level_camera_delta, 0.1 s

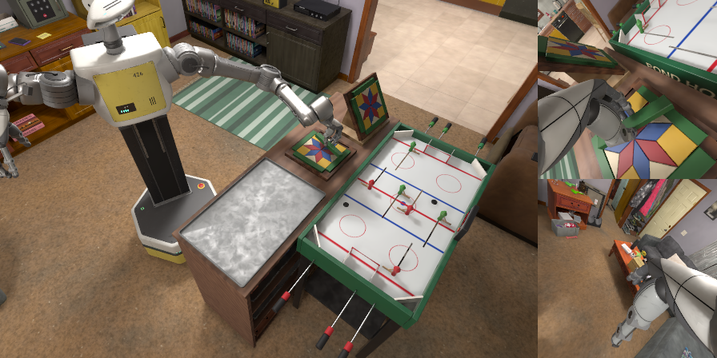R -733 692 651, 0 100 0, 5 0 -100, 104, tips 9 -10 133, 25 112 135, 7 113 135, -11 113 131. L 283 1043 1079, -15 98 -11, -81 -19 -55, 22, tips 15 -31 134, 26 -69 135, 7 -69 135, -11 -45 62. Base. Camera 1129, 0 77 64, 100 0 0

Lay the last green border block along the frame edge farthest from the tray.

R500500500500500500500 L524508548500485500485t501494498i499504499m500502499r500500500 B500500500
